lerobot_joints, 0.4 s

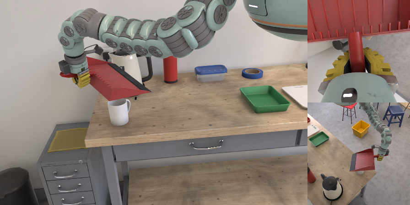R joints -34 18 36 8 20 -32 -67, 670 -203 242, 8 -32 -94, -65 70 -29, 0. Torso joints 844. Camera 436 721 593, -2 -90 -44, -100 5 -7
{"j1.pos": -34.4, "j2.pos": 18.1, "j3.pos": 36.1, "j4.pos": 8.4, "j5.pos": 20.1, "j6.pos": -31.8, "j7.pos": -66.8, "grip.pos": 0, "t1.pos": 843.7}

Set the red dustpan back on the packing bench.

{"j1.pos": -22.3, "j2.pos": 12.2, "j3.pos": 35.5, "j4.pos": 14.1, "j5.pos": 33.3, "j6.pos": -36.4, "j7.pos": -53.4, "grip.pos": 0, "t1.pos": 843.6}
